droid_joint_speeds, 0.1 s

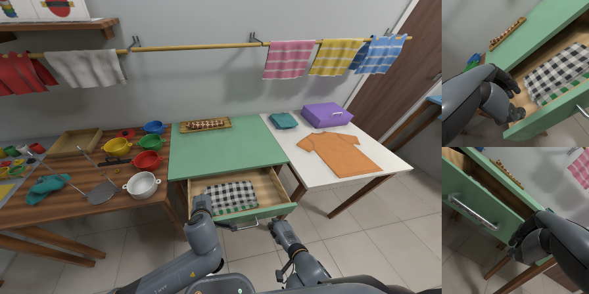R joints -53 15 -17 116 -26 -5 30, 311 -247 722, 35 3 -94, 93 7 35, 3, tips 17 37 123, 24 57 125, 6 56 125, -13 41 67. L joints 2 27 -66 123 -29 -86 74, 380 24 825, 11 0 -99, -99 -9 -11, 29, tips 17 -24 123, 26 -70 125, 6 -70 124, -13 -40 67. Torso joints 669. Base. Head -6 45. Camera 131 -8 1427, 71 -7 -70, -10 -100 0

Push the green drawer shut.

[0.00, 0.00, 0.00, 0.02, 0.04, -0.01, -0.04, 0.97, 0.000, 0.000, 0.000, 0.000, 0.000, 0.000, 0.000, 0.000, 0.000, 0.000, 0.000, 0.000, 0.03, -0.01, 0.01, 0.08, 0.03, -0.09, -0.05, 0.69, 0.000, 0.000, 0.000, 0.000, 0.000, 0.000, 0.000, 0.000, 0.000, 0.000, 0.000, 0.000, -0.035, 0.000, 0.000, 0.00, 0.00, 0.00]
